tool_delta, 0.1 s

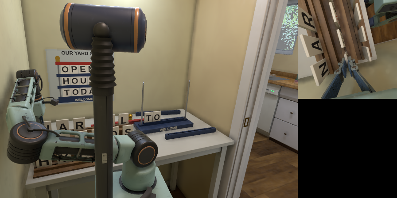R -454 456 781, 10 99 4, 39 0 -92, 7. Base. Camera 572, 2 30 95, 100 -6 0

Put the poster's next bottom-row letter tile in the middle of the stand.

R502497495500500500493
